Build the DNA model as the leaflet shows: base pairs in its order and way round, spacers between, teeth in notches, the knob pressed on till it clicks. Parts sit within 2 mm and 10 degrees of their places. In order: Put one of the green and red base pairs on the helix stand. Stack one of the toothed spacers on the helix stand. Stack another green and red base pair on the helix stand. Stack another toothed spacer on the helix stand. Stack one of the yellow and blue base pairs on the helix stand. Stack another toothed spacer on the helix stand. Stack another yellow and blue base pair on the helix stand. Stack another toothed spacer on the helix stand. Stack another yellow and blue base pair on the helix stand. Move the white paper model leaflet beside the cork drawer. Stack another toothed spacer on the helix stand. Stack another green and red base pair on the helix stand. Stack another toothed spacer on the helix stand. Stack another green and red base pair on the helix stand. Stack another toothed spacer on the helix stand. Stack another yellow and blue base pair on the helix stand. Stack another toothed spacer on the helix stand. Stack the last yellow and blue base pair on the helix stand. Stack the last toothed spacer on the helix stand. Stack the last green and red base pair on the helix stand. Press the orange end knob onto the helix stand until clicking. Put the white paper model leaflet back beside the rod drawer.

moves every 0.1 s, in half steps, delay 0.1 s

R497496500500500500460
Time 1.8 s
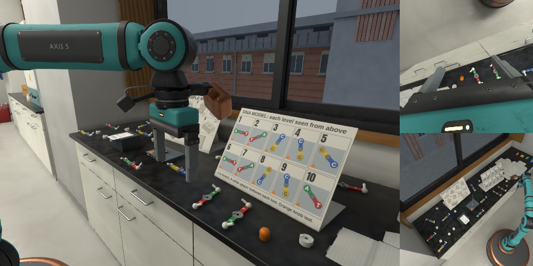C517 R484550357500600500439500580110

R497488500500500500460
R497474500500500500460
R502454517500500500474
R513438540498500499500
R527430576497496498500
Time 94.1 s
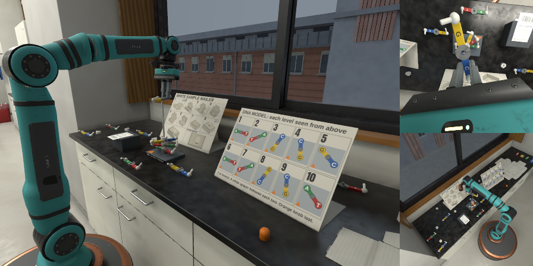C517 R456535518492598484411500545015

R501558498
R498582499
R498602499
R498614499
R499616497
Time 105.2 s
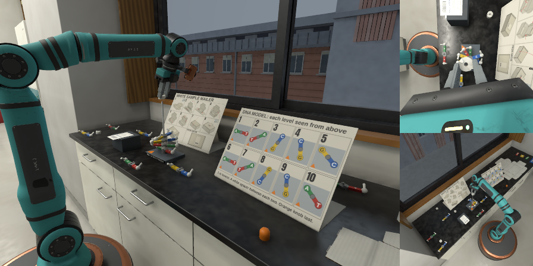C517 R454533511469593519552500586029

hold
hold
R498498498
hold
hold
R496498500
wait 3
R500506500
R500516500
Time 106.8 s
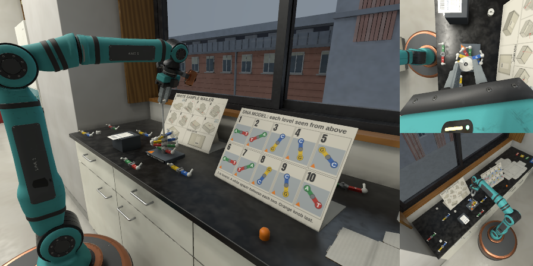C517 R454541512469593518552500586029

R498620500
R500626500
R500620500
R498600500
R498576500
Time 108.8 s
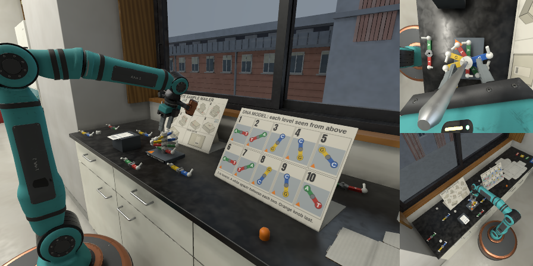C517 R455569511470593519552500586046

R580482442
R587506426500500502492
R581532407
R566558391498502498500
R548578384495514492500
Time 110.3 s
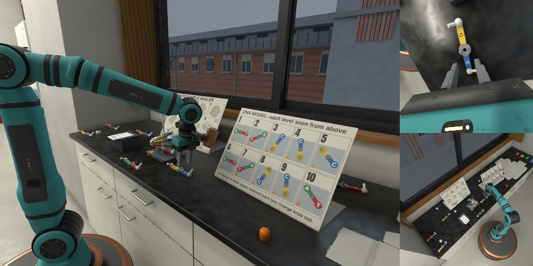C517 R480596463488598513574500567038

hold
hold
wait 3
R500498502
hold
hold
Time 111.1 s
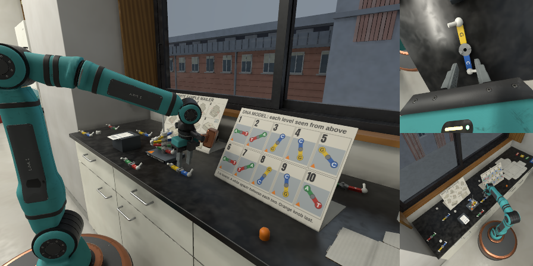C517 R480597463488598513574500567038

hold
hold
R498512500
R498526502500502500500
R499538504
R499540504
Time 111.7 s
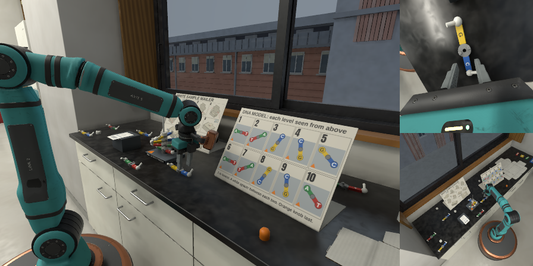C517 R480600464488598513574500567038

R500532502
R498522500500500500472
hold
hold
R498496500
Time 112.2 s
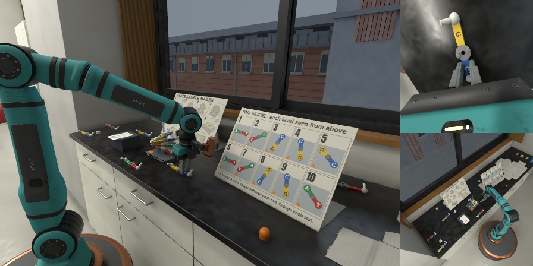C517 R480605464488598513574500567015

hold
R498496500500500500494
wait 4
R498482500
R498462502
R500422510
R500392524
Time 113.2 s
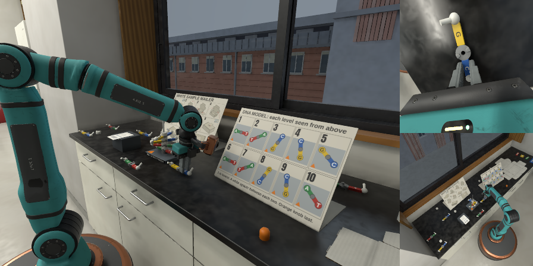C517 R480603464488598513574500567015

R504364543
R501354557
R499352569500504500500
R491354576500512500500
R480358584502532500500
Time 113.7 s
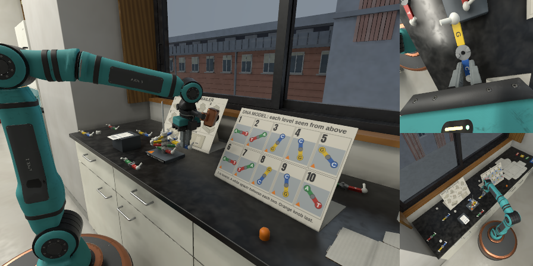C517 R481575473489599513575500567015

R467362590502552502500
R453370593502568502500
R441378593502570502500
R428390587502558500500
R416404577502542500500
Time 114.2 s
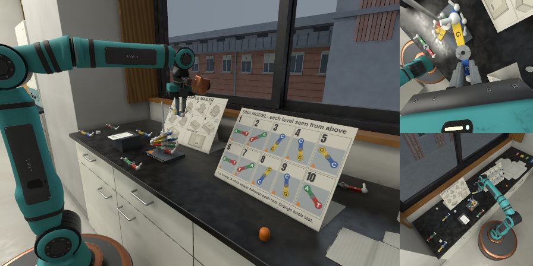C517 R474546493494599516594500535015

R411432557503524501500
R415460536
R434486518
R458502508
R479506503
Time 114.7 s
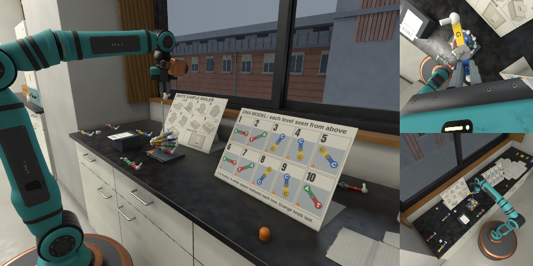C517 R457532504498598517599500516015

hold
hold
hold
hold
R497506499
R498514501
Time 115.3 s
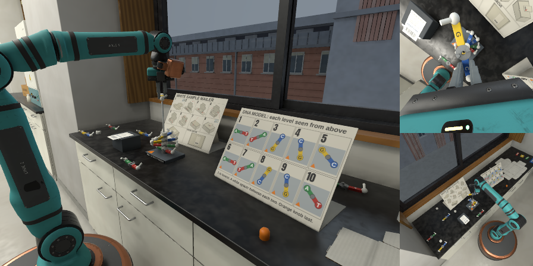C517 R454533505497598518599500516015

R498524501
R499532498499502498500
R499550498
R499570498
R500596500500500500500
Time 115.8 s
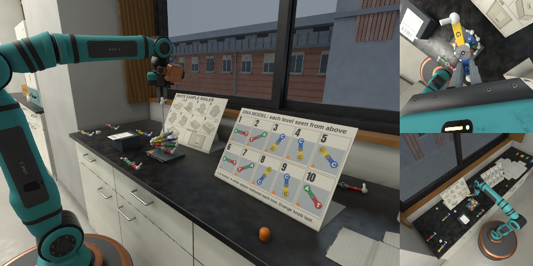C517 R454539505498598517599500515015

R499612498
R499618498
R499612498
R499590498
R499570498
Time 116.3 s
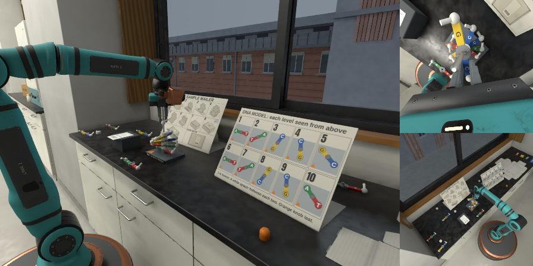C517 R454563505497598517599500515015

R497544499
R497528499
hold
hold
hold
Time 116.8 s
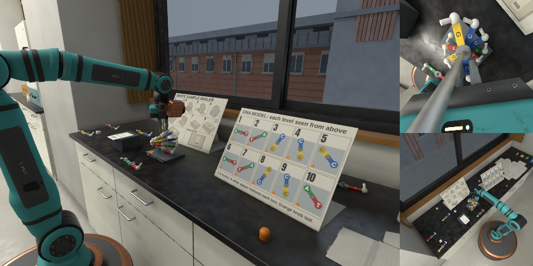C517 R454574505498598517599500515015

R500498500500500500517
R500496500
hold
R499494498
R497482499
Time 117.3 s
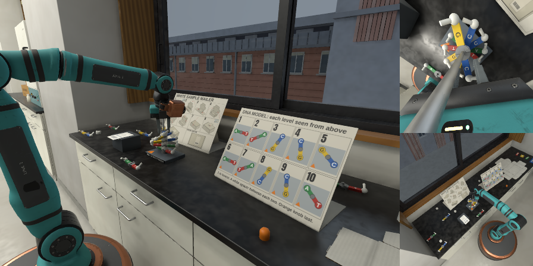C517 R454574505498598517599500515032

R498466496
R498436495
R500412487
R505394458
R512392426
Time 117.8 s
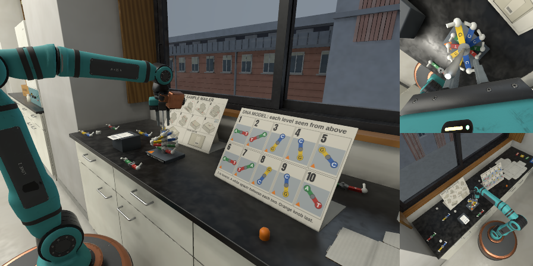C517 R455562504498598517599500515032

R519402399
R529416392498500501500
R559432395492496502500
R590442404482492504500
R621450417469486509500
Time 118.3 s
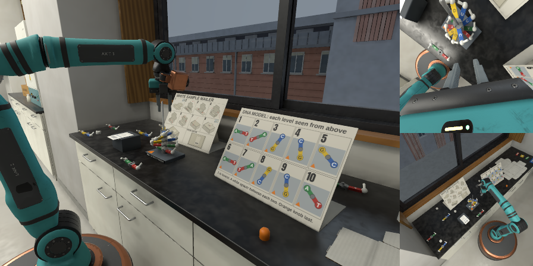C517 R462543483497599516599500516032

R637456430458480512500
R645462440451474511500
R649466447447470510518
R650470451448470506500
R653472457446468506500
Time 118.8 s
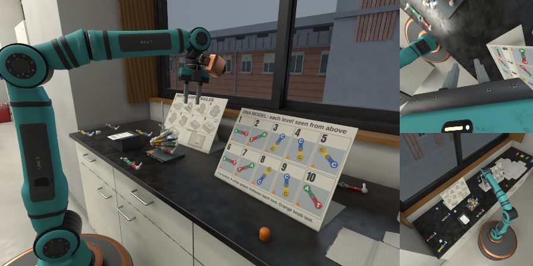C517 R495533468489597479593517532050

R654476460448466504500
R654476463446464504500
R655480465448464500500
R656482466446462499500
R656486466448460497500
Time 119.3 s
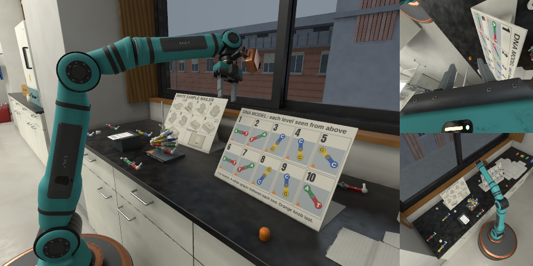C517 R526529460496584446584532544050

R656490466448458497500
R652500466453458496500
R645512469458462494500
R620530474469470494500
R591542481480480495500
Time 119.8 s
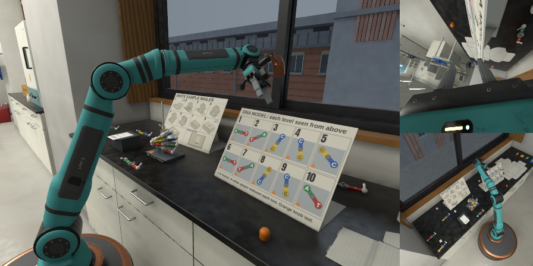C517 R559529453517561423571547553050

R554544490
R526534497
R508520500
hold
hold
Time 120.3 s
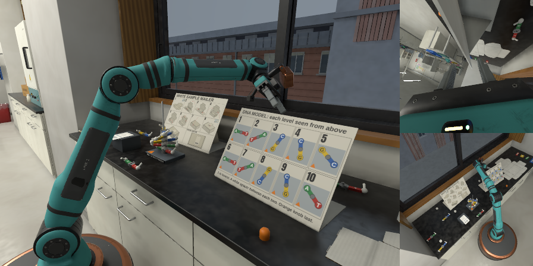C517 R569536451522556420568550554050

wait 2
R498502494498500500500
R501510486
R507522470
R512528458
R512532452
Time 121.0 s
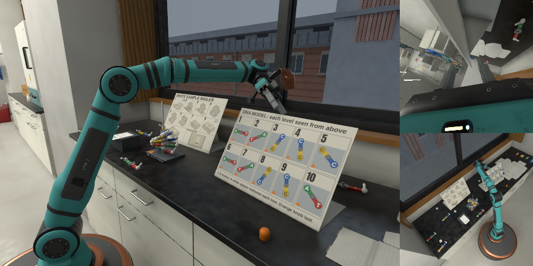C517 R570539448522555420568550554050

R510528456
R505520466
R503512478500500500460
R500504490500500500460
R498498498500500500460
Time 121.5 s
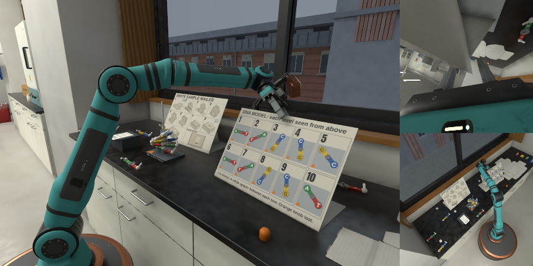C517 R572545440522555420568550554044

R498496500500500500478
hold
hold
hold
hold
R494494500
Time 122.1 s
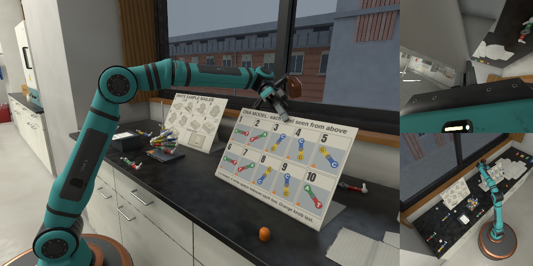C517 R573545439522556420568550554003

hold
hold
R496494502
hold
hold
R496488500
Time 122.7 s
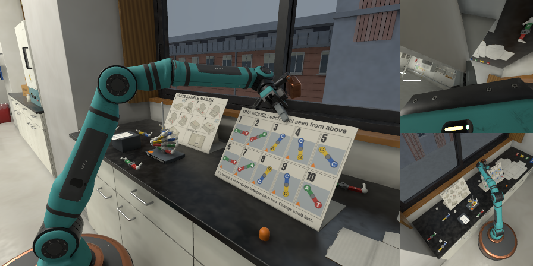C517 R572545439522556420568550554003

R492480500
R474476503
R454476506
R425482511498504500500
R405486512498508500500
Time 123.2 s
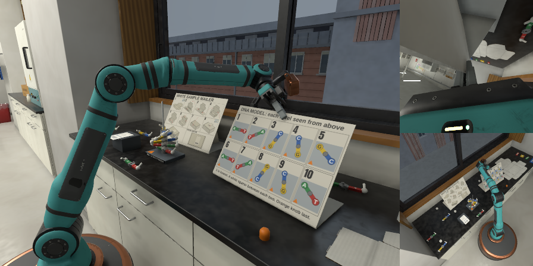C517 R568542440522556420568550554003

R393494514500512500500
R390494513500514500500
R388496513500514500500
R386496516498514500500
R386496514498514500500
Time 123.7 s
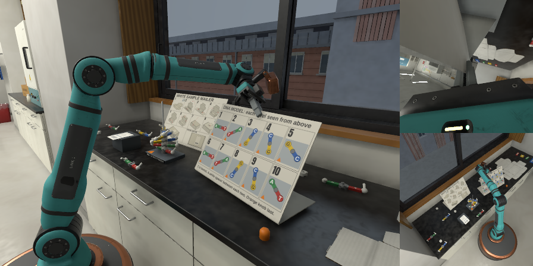C517 R545541443515556418573550547003

R393496514500512502500
R405498511500510502500
R419500510
R440506507498504500500
R461512507
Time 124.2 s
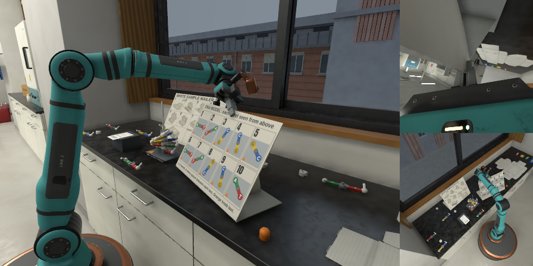C517 R526541445509556418576550542003

R480514502
R490512501
hold
R496500500
hold
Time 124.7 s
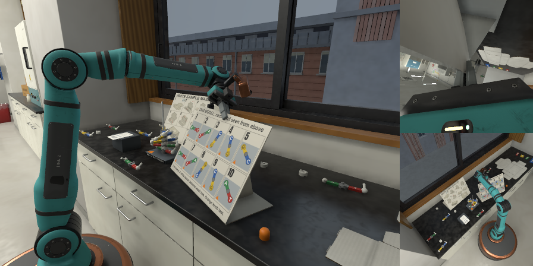C517 R521544446509555417576550541003

hold
hold
hold
R498498500
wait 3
R498496498500500500540
R498494498500500500540
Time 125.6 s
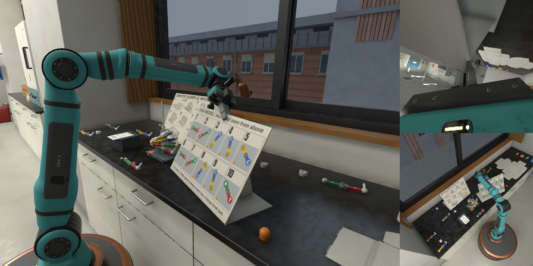C517 R521545446508556417576550541003

R498494498500500500539
R498494502
R495492511
R495484525
R492468549
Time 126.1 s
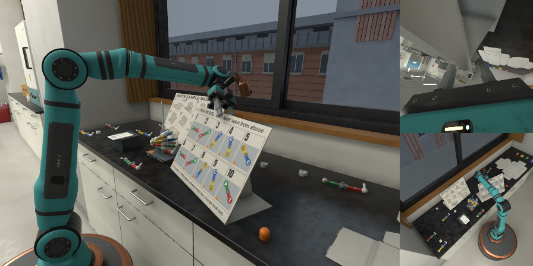C517 R520544447508556417576550541050

R491452570
R490446578
R489450572
R491462554
R494474535
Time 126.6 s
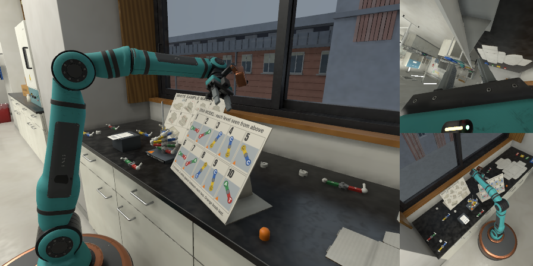C517 R519534462509556417576550542050

R496486517
hold
hold
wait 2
B500497500
B501489500
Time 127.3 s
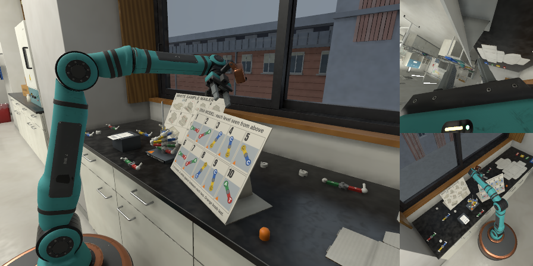C517 R519532465508556417576550541050

B503477500
B505464500
B506453500
B506443501
B507436501
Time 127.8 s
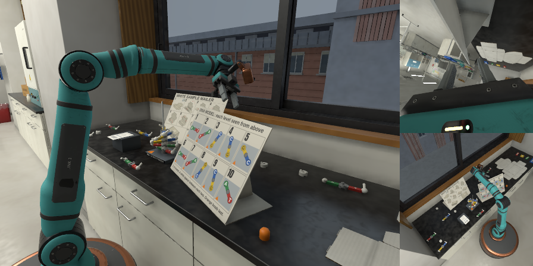C517 R527532456509555417576550541050

B508431501
B508429500
B508429500
B508431500
B507436500
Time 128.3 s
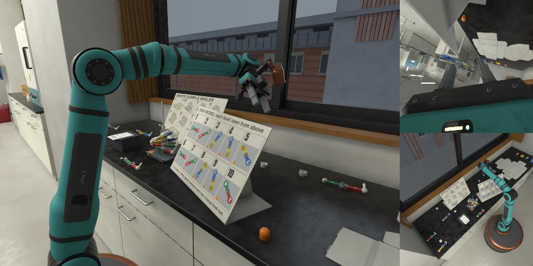C517 R551532432509556417576550542050

B506444500
R496496500 B505454500
B504466500
B503478500
hold
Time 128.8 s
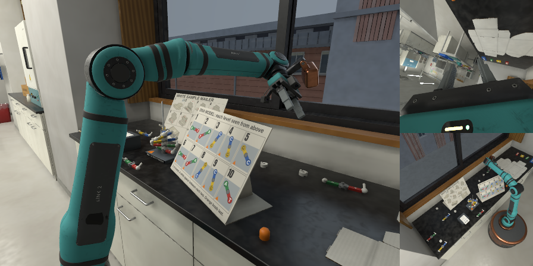C517 R569532413509556417576550542050

hold
hold
hold
hold
hold
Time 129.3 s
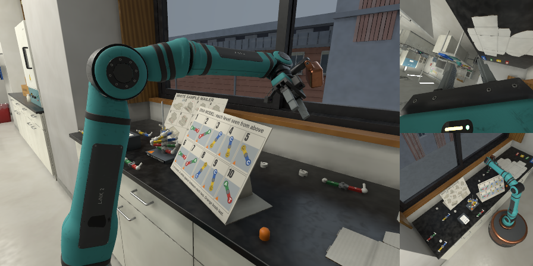C517 R571532411509556417576550542050

R498496500500500500504
R498486500
R500478502
R506484513
R516500528502502498500
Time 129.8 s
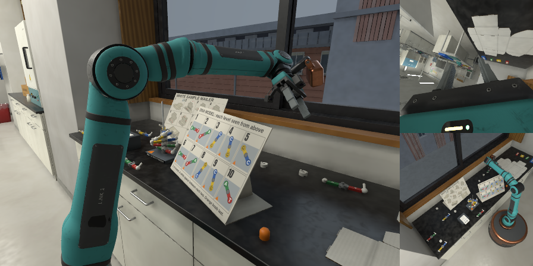C517 R571531411509556417576550542054

R528534549512512497500
R538562564523524493500
R544582571537540489500
R543588571546550486500
R541590568554554485500
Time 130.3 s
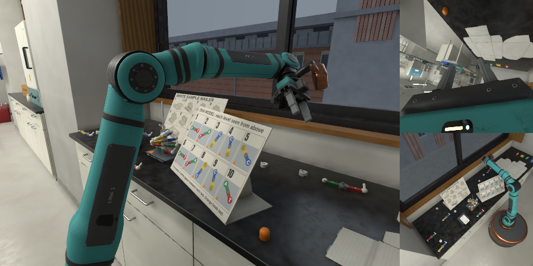C517 R577539422501565424582543538054

R541592569558554485500
R542594567560554487500
R542594568561552487500
R540592567564550486500
R538590566566548482500
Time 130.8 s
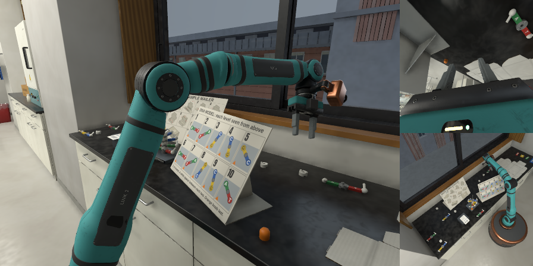C517 R588562439484592465597521511054

R537588564566546480500
R536586562567544477500
R536584561565540475500
R535582559560536473500
R533578553548528474500
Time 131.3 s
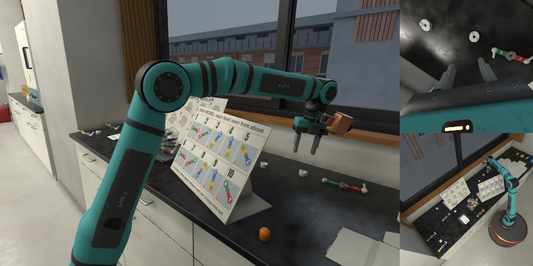C517 R597582453495599516598507484054

R528570547533518480500
R518552533518510486500
R511536522
R502516510
hold
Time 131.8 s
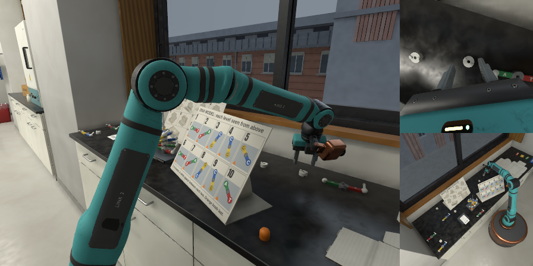C517 R602595461509594534597501474054

hold
hold
hold
R499510497500492500500
R500524496500486500500
R500540494500480500500
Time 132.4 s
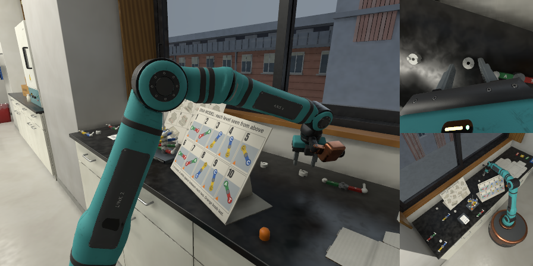C517 R602596461509593534597500475054

R500544496500482500500
R499536497500486500500
R498526499500494500469
hold
R497500501
